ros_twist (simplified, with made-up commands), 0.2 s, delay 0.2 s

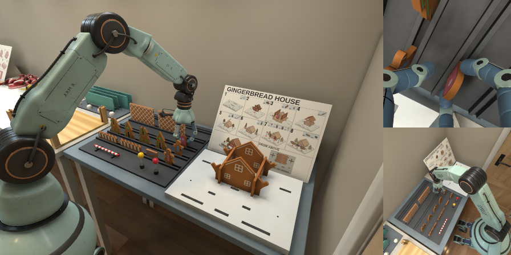R 454 -210 58, -11 1 -99, 99 -13 -11, 36, tips 0 -25 147, 24 12 148, -23 12 147. Base. Camera -283 -556 573, 81 33 -49, 38 -92 1

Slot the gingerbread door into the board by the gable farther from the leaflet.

twist: {linear: {x: -0.005, y: 0.000, z: 0.051}, angular: {x: 0.00, y: 0.00, z: 0.00}}
gripper: {position: 0.021}
thumb: {thumb_x: 0.000, thumb_y: 0.000, thumb_z: 0.000}
index: {index_x: 0.000, index_y: 0.000, index_z: 0.000}
middle: {middle_x: 0.000, middle_y: 0.000, middle_z: 0.000}
cmd_vel: {linear: {x: 0.000, y: 0.000}, angular: {z: 0.00}}
